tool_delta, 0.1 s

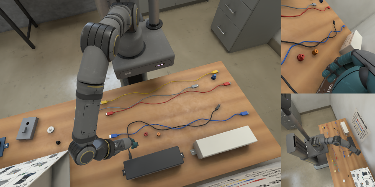R -111 652 118, 1 100 0, 96 -1 28, 31, tips 13 17 105, 18 61 106, 4 61 105. Base. Camera 769, -7 87 49, 100 8 0

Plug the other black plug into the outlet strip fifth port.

R500500500500500500501t500500500i500500500m500500500 B500502500
